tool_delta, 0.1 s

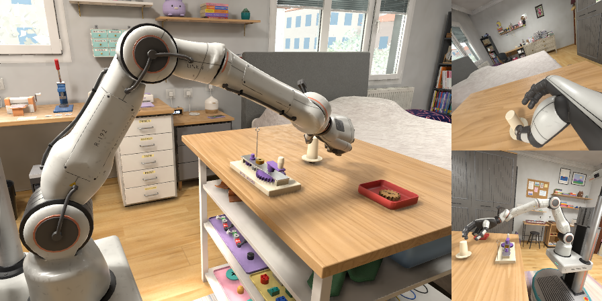R 317 290 989, -9 60 80, 99 0 11, 55, tips 21 28 176, 34 105 177, 9 105 178, -14 57 94, -31 56 84. Base. Camera 393, 0 32 95, 100 0 0

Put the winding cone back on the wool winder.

R500500514t500500500l500500500 B500500500
